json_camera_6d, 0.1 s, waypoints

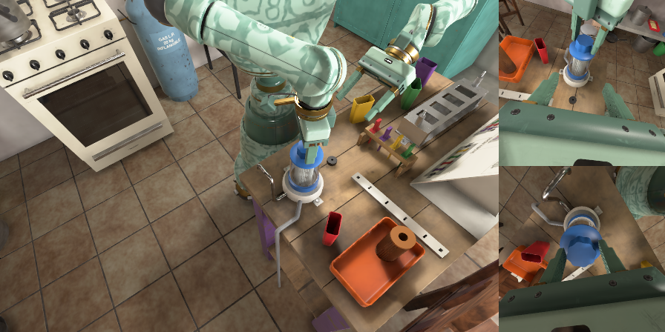R 132 -42 617, 9 55 83, -8 -83 55, 56. L 245 -142 624, -61 74 27, -57 -65 50, 76. Base. Camera 682, -10 -54 -83
{"right": {"position": [0.132, -0.042, 0.617], "rotation": [-0.992, 0.122, 0.031, -0.084, -0.828, 0.555], "gripper": 0.056}, "left": {"position": [0.245, -0.142, 0.624], "rotation": [-0.545, -0.153, -0.825, -0.573, -0.650, 0.499], "gripper": 0.076}, "base": [0.000, 0.000, 0.000]}

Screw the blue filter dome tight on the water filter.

{"right": {"position": [0.132, -0.042, 0.617], "rotation": [-0.717, 0.617, -0.324, -0.690, -0.564, 0.454], "gripper": 0.056}, "left": {"position": [0.246, -0.142, 0.625], "rotation": [-0.545, -0.158, -0.824, -0.565, -0.657, 0.500], "gripper": 0.076}, "base": [0.000, 0.000, 0.000]}
